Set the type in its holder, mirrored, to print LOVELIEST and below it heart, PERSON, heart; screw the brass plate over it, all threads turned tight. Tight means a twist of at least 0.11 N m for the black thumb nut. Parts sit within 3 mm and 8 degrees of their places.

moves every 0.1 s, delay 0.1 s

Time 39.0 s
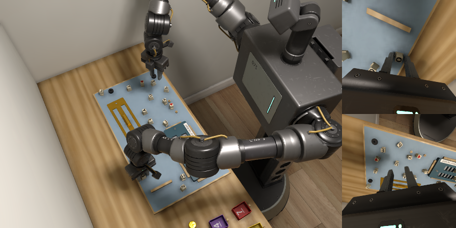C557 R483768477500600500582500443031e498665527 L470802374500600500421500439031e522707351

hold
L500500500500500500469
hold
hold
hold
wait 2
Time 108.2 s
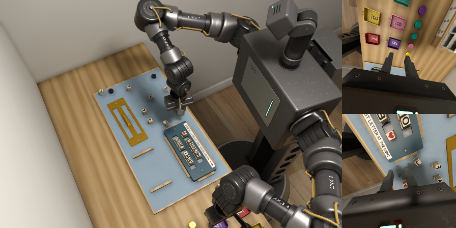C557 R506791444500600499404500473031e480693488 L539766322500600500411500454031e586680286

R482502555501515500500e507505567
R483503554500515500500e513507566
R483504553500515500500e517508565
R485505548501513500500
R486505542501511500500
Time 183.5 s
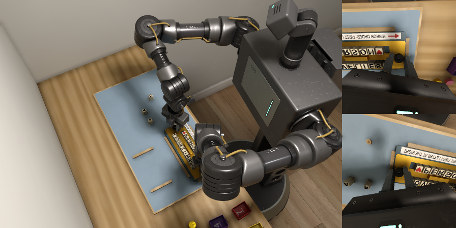C557 R503799429500600500580501440024e478705478 L530799378500600500524500403028e532691330

R500500500500491500500 L500500500500491500500
R500500500500470500500 L500501500500470500500
R500500500500452500500 L500502500500452500500
R500500500500446500500e501495499 L500501500500445500500e500502499
R500499500500445500500 L500500500500444500500
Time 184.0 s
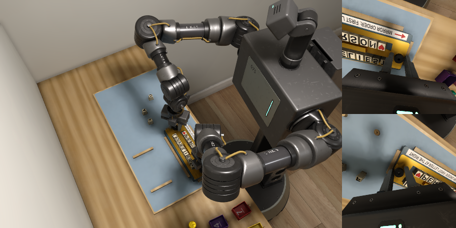C557 R503799429500600500594500465030e478705478 L530799378500600500551500414030e532693329

R501499500500445500500 L500499500500445500500
R500500500500445500500 L500499500500445500500e500501499
R500500500500445500500 L500500500500445500500
R500500500500444500500e502494497 L500500500500445500500
R500500500500444500500 L500500500500445500500
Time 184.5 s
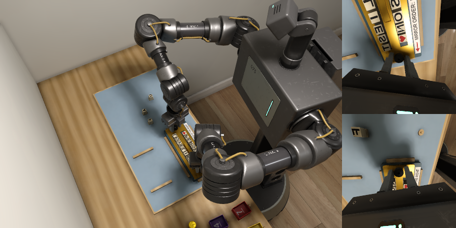C557 R503799429500600500571500570030e478703477 L530799378500600500599500511030e532694329

R500499500500445501500 L501500500500445500500e500501500
R500499500500445501500 L501500500500445500500
R500500500500445500500 L500500500500445500500
R500500500500445500500e501495498 L500500500500444499500e500501500
R500500500500444500500 L500500500500444499500
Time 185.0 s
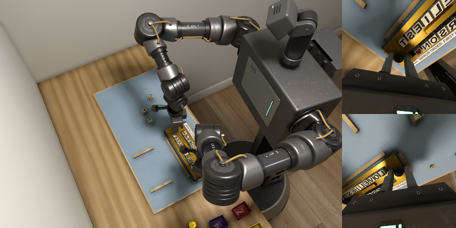C557 R503799429500600500476500597030e479701477 L530799378500600500542500591030e533695328

R500499500500445500500 L500499500500445500500
R500500500500445500500 L500500500500445500500
R500500500500445500500e502495497 L500500500499445500500e499501502
R500500500500444500500 L500500500499444500500
R500499500500444501500 L500499500500444500500
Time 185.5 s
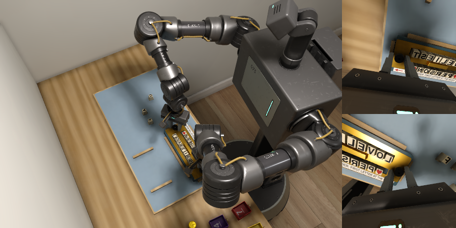C557 R503799429500600500404500529030e479699476 L530799378500600500443500582030e532696327

R501499500500445500500 L500499500500445500500e500501500
R501500500500444500500 L500500500500445500500
R500500500500445500500e502495498 L500500500500445500500
R500500500500445500500 L500500500500444499500
R500499500500453500500 L501500500500453499500e500500500
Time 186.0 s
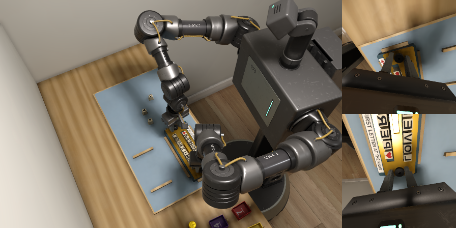C557 R504799429500600500420500440030e480696475 L530799378500600500400500503030e532697327

R500500500500474500500 L501500500500475500500
L500500500500492500500
L500500500500499500500
hold
R500499500500500500487 L500500500500501500487
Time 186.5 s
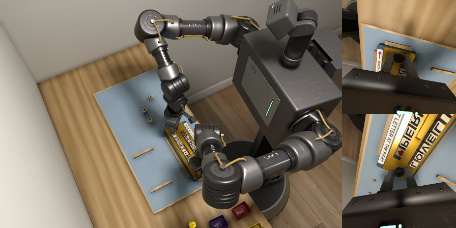C557 R503799429500600500463500407030e480696475 L530799378500600500413500451030e533697327

hold
L500500500500500500500
hold
R500500501501509500500 L500500500500508500500
R500500501501530500500 L500500500500530500500
